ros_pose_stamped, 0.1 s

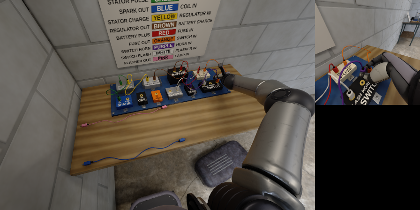R 644 -517 106, 74 23 -63, 26 -96 -5, 4, tips 13 27 104, 14 49 105, 6 38 52, -8 36 47. Base. Head -14 52. Camera 125 -21 615, 60 -15 -78, -25 -97 0
pose: {position: {x: 0.6440, y: -0.5170, z: 0.1059}, orientation: {x: -0.896, y: -0.108, z: -0.424, w: 0.078}}
gripper: {position: 0.0037}
thumb: {thumb_x: 0.0130, thumb_y: 0.0273, thumb_z: 0.1041}
index: {index_x: 0.0135, index_y: 0.0489, index_z: 0.1049}
middle: {middle_x: 0.0056, middle_y: 0.0382, middle_z: 0.0523}
ring: {ring_x: -0.0081, ring_y: 0.0357, ring_z: 0.0466}
base: {forward: 0.0000, left: 0.0000, turn_left: 0.000}
head: {pan: -0.248, tilt: 0.899}

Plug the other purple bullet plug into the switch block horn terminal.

pose: {position: {x: 0.6531, y: -0.5138, z: 0.1025}, orientation: {x: -0.894, y: -0.107, z: -0.427, w: 0.077}}
gripper: {position: 0.0000}
thumb: {thumb_x: 0.0145, thumb_y: 0.0385, thumb_z: 0.1008}
index: {index_x: 0.0152, index_y: 0.0378, index_z: 0.1004}
middle: {middle_x: 0.0056, middle_y: 0.0382, middle_z: 0.0522}
base: {forward: 0.0001, left: -0.0002, turn_left: 0.000}
